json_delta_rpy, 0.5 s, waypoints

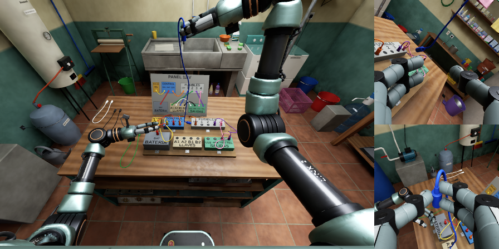R 583 2 639, 28 87 -41, 94 -34 -7, 5, tips 0 -12 145, 12 9 147, -12 10 146. L 549 146 268, 31 -95 -4, -74 -26 62, 32, tips 0 25 146, 12 -24 147, -12 -24 147. Base. Head 0 48. Camera 134 1 747, 67 0 -74, 0 -100 0

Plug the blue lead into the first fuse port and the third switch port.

{"right": {"position": {"x": 0.0, "y": -0.1, "z": 0.7}, "rotation": {"roll": 0.1, "pitch": 0.0, "yaw": 0.1}, "grip": 0.00, "thumb": {"thumb_x": 0.0, "thumb_y": 15.9, "thumb_z": -7.7}, "index": {"index_x": 0.0, "index_y": -13.7, "index_z": -6.1}, "middle": {"middle_x": 0.0, "middle_y": -11.6, "middle_z": -5.0}}, "left": {"position": {"x": 3.4, "y": 10.9, "z": -14.4}, "rotation": {"roll": 10.4, "pitch": -28.2, "yaw": -3.7}, "thumb": {"thumb_x": 0.0, "thumb_y": 0.3, "thumb_z": -0.1}, "index": {"index_x": 0.0, "index_y": 0.7, "index_z": -0.1}, "middle": {"middle_x": 0.0, "middle_y": 0.6, "middle_z": -0.1}}, "base": {"forward": 0.0, "left": 0.1, "turn_left": 0.0}}
